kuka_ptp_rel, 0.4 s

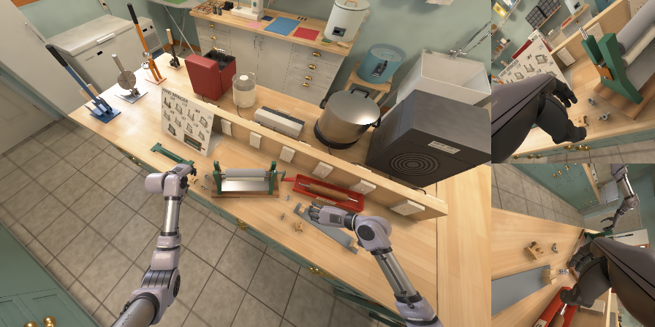R joints -17 41 113 73 -57 -96, 402 -333 144, 53 0 -85, 0 100 -1, 47, tips 15 16 124, 23 77 125, 5 78 126, -14 78 121, -35 78 110. L joints 14 5 92 14 -69 -16, 564 273 159, 3 1 -100, -96 26 -3, 49, tips 15 -14 125, 23 -78 125, 5 -79 126, -14 -78 122, -35 -78 109. Torso joints 796. Base. Head 0 60. Camera 227 0 902, 50 0 -87, 0 -100 0

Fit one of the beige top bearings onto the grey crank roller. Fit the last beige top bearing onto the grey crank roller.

R: PTP_REL {A1 6.45, A2 -15.61, A3 -7.93, A4 -12.29, A5 -18.87, A6 3.69}
R: GRIP(47.1)
L: PTP_REL {A1 9.16, A2 1.55, A3 -25.33, A4 6.52, A5 13.89, A6 -18.86}
L: GRIP(46.4)
L: SET_thumb({thumb_x -0.2, thumb_y 0.2, thumb_z 0.0})
L: SET_index({index_x -0.4, index_y -1.1, index_z 0.0})
L: SET_middle({middle_x 0.0, middle_y 1.0, middle_z 0.0})
